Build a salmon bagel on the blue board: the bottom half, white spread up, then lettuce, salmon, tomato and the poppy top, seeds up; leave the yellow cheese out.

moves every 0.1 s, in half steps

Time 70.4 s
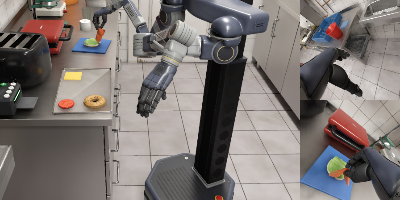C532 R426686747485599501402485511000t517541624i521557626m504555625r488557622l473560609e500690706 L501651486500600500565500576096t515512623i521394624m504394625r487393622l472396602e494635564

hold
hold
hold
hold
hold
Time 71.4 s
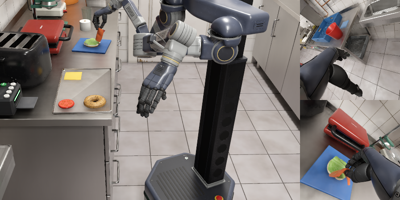C532 R426686747485599501402485511000t517541624i521557626m504555625r488557622l473560609e500690706 L501651486500600500565500576096t515512623i521394624m504394625r487393622l472396602e494635564

hold
hold
hold
hold
hold
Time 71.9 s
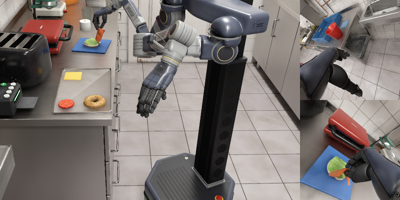C532 R426686747485599501402485511000t517541624i521557626m504555625r488557622l473560609e500690706 L501651486500600500565500576096t515512623i521394624m504394625r487393622l472396602e494635564

hold
hold
hold
hold
hold
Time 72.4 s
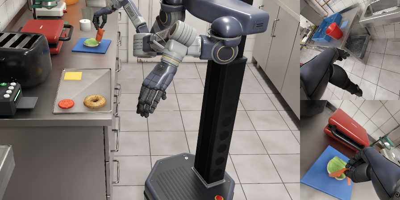C532 R426686747485599501402485511000t517541624i521557626m504555625r488557622l473560609e500690706 L501651486500600500565500576096t515512623i521394624m504394625r487393622l472396602e494635564

hold
hold
hold
R490502501498500486500
R476508503496500472500
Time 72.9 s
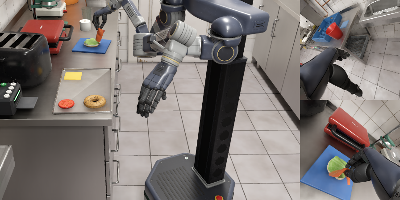C532 R425686747487599501402487511000t517541624i521557626m504555625r488557622l473560609e498688707 L501651486500600500565500576096t515512623i521394624m504394625r487393622l472396602e494635564

R472510504496498466500
R476510503498498465500
R477510501498500465500
R475512501498500465500
R473514502498500473500i500498500
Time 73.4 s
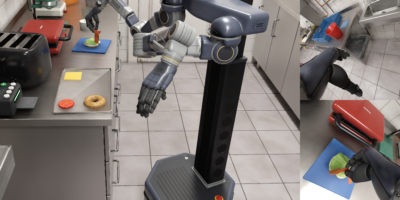C532 R419690747520598497402520510000t517541624i521557626m504555625r488557622l473560609e487673713 L501651486500600500565500576096t515512623i521394624m504394625r487393622l472396602e494635564

R471518502499500484500
R471522502
R473524502
R477528501
R480530502500500500500
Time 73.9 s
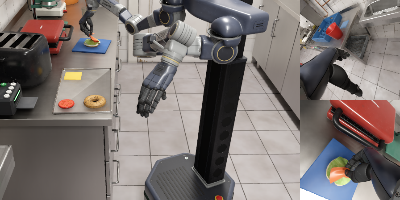C532 R410697748531595497405531509000t517541624i521557626m504555625r488557622l473560609e481667712 L501651486500600500565500576096t515512623i521394624m504394625r487393622l472396602e494635564

R484530501
R487526500
R494516500
R500504500
hold
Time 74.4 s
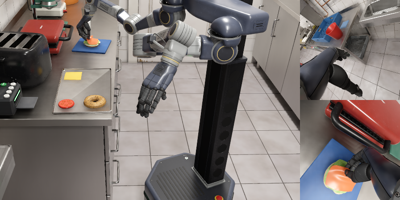C532 R407703749531595496405531509000t517541624i521557626m504555625r488557622l473560609e479666711 L501651486500600500565500576096t515512623i521394624m504394625r487393622l472396602e494635564

hold
hold
R506496498503500518500
R507496496504500534500
R511496497503500539500e553572488
R511494497505500536500e548560485
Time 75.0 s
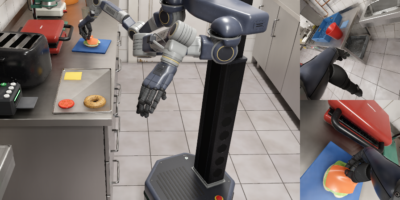C532 R407703748511599499401511510000t517541624i521557626m504555625r488557622l473560609e487677709 L501651486500600500565500576096t515512623i521394624m504394625r487393622l472396602e494635564

R507496496503500522500
R503498497500500508500
hold
hold
Rt500497501i500503500m500504500r500504500l500504500
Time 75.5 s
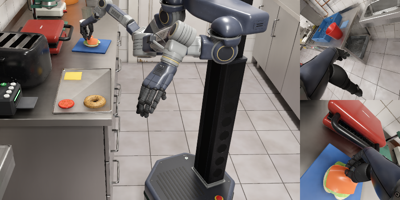C532 R407703748501600500401501510000t517541624i521557626m504555625r488557622l473560609e490682708 L501651486500600500565500576096t515512623i521394624m504394625r487393622l472396602e494635565

Rt498481501i499508500m500509499r501509500l501513500
Rt497474501i499508500m501509499r501512501l500516501
R502498499t497473500i499508500m501510500r501513501l502513500
Rt498480499i500510500m500512501r500513501l502508500
Rt499488499i500511500m500513501r499513500l501506500
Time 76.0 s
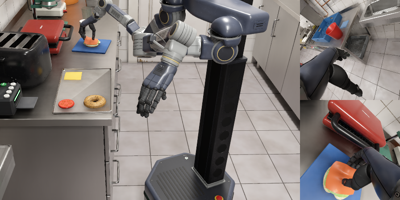C532 R407703748501600500401501510041t514512625i520568626m505568625r489573623l474577610e490682708 L501651486500600500565500576096t515512623i521394624m504394625r487393622l472396602e494635564

Ri500512500m500513501r499513499l500505500
Ri501513500m500513500r499511499l499505500
Ri501513499m500511500l499505500
Rl499505500
Rl499505499
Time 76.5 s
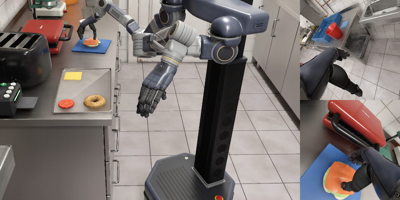C532 R407703748501600500401501510066t513506624i521587626m504587625r487588622l473586610e490682708 L501651486500600500565500576096t515512623i521394624m504394625r487393622l472396602e494635564

Rl499504499
R503494497
R506470492l500503499
R508448479
R519458440
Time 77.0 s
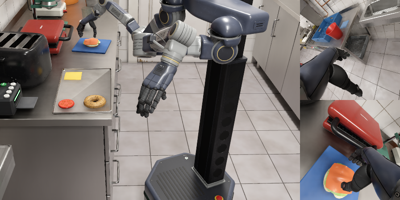C532 R408697746501600500401501510068t513506624i521588625m504588625r487588622l473590609e490681708 L501651486500600500565500576096t515512623i521394624m504394625r487393622l472396602e494635564

R532484400500502500500
R532498379500504500500
R524498373500506500500
R514500373498508499500e511536455
R505500373498508499500e504528459
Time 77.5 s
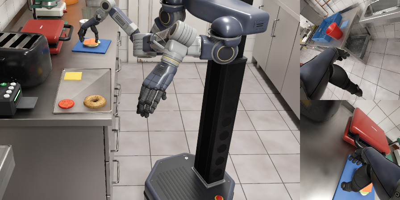C532 R414695715501600501401500515068t513506624i521588625m504588625r487588622l473590609e495694696 L501651486500600500565500576096t515512623i521394624m504394625r487393622l472396602e494635565

R499500373499510498500e495520457
R493498373500510500500e488514460
R491498373498510501500
R491498373498510501500
R491498375500512500500
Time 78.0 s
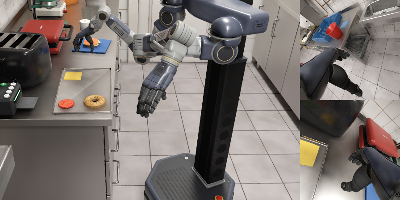C532 R412695681500600500403500524068t513506624i521588625m504588625r487588622l473590609e492698685 L501651486500600500565500576096t515512623i521394624m504394625r487393622l472396602e494635565

R491498375500512500500
R489498374500512500500
R489500376500512500500
R493502375498512501500e457480455
R495504374498512501500e458476452
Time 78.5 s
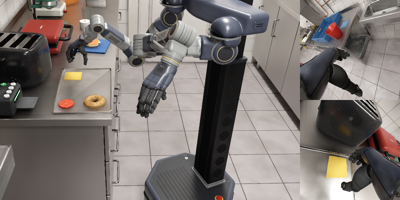C532 R410696646501600500407501536068t513506624i521588625m504588625r487588622l473590609e482695672 L501651486500600500565500576096t515512623i521394624m504394625r487393622l472396602e494635565

R496506376501510502500
R498508377500510500500
R502510376498510501500
R502512376498508501500
R502514376500506500500
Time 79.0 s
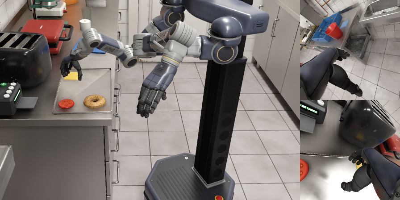C532 R409698612500600500410500544068t513506624i521588625m504588625r487588622l473590609e473688653 L501651486500600500565500576096t515512623i521394624m504394625r487393622l472396602e494635565

R503512378501506502500
R505512386
R504510396e492458431
R503506422
R501504449
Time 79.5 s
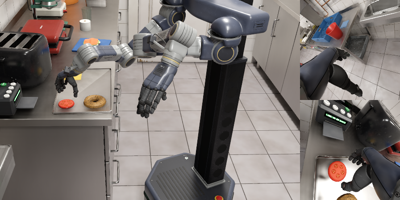C532 R410702582500600501412499547068t513506624i521588625m504588625r487588622l473590609e471677634 L501651485500600500565500576096t515512623i521394624m504394625r487393622l472396602e494635565

R501502477
hold
R502498501
hold
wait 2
R501498504
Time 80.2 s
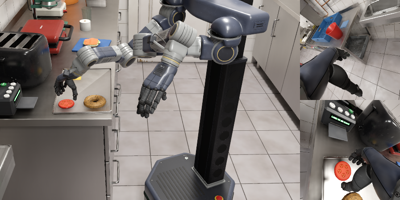C532 R410702579500600500412500547068t513506624i521588625m504588625r487588622l473590609e471676631 L501651485500600500565500576096t515512623i521394624m504394625r487393622l472396602e494635565

R499498504
hold
hold
hold
R502524501
R504546501
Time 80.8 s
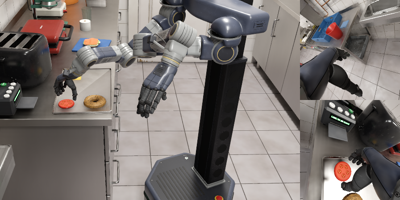C532 R409704579500600500412500547068t513506624i521588625m504588625r487588622l473590609e471677632 L501651485500600500565500576096t515512623i521394624m504394625r487393622l472396602e494635565

R504544501
R502530501498500501500
R501522502
R501516504
R501514504
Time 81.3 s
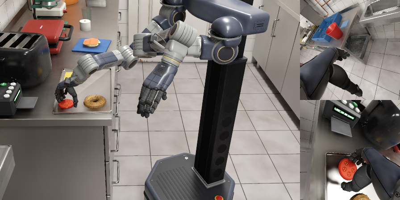C532 R410712579499600500412499547067t513506624i521588625m504588625r487588622l473590609e473680633 L501651486500600500565500576096t515512623i521394624m504394625r487393622l472396602e494635565

R499512504
R497512505
hold
hold
hold
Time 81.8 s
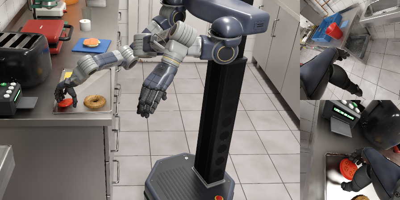C532 R409712579498600500412498547067t513506624i521588625m504587625r487588622l473590609e473680633 L501651485500600500565500576096t515512623i521394624m504394625r487393622l472396602e494635565

R501512504498500492500
R499514504
R501514504500502492500m500501501
hold
R505512503499500496500
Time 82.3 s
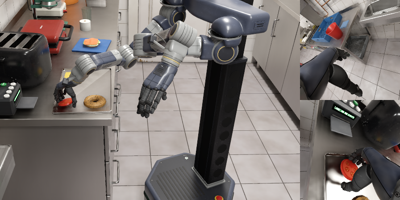C532 R408712580501600500412500547068t513506624i522589625m504587624r487588622l473590609e473679632 L501651486500600500565500576096t515512623i521394624m504394625r487393622l472396602e494635565

hold
hold
Rt501509500
Rt503524500
Rt502523501
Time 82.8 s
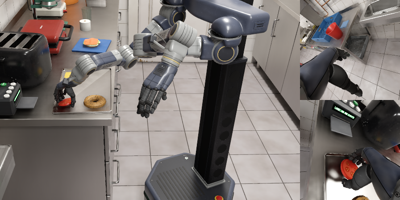C532 R408712580500600500412500547054t515520624i522589625m504588624r487588622l473590609e473679632 L501651486500600500565500576096t515512623i521394624m504394625r487393622l472396602e494635565

Rt502521500
Rt502521498
Rt503525496
Rt503527493
Rt501508498
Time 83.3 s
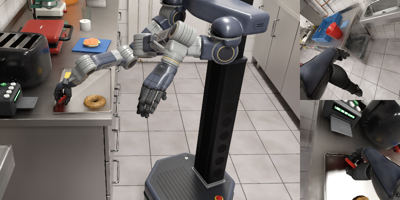C532 R408713580500600500412500547025t518549622i522590625m504589625r487588622l473590609e473679632 L501651485500600500565500576096t515512623i521394624m504394625r487393622l472396602e494635565

R504508501t499493502i499498500m500499501
Rt498486504i499497500m500498501
Rt499489503i499496500m500497502
Ri499497501
Rt500496501i500499501m500496502
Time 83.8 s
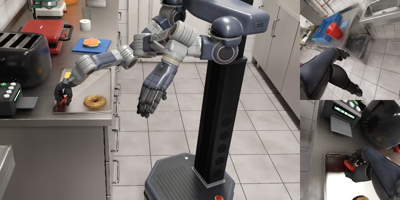C532 R408712580500600500412500547032t517540624i520586625m504589625r487588622l473590609e473679632 L501651486500600500565500576096t515512623i521394624m504394625r487393622l472396602e494635565

Ri501501500m501496502
Rt500499501i501502500m501495501
R505504503
R505494503t500501500i500501500m501496499
R504490501m500496498
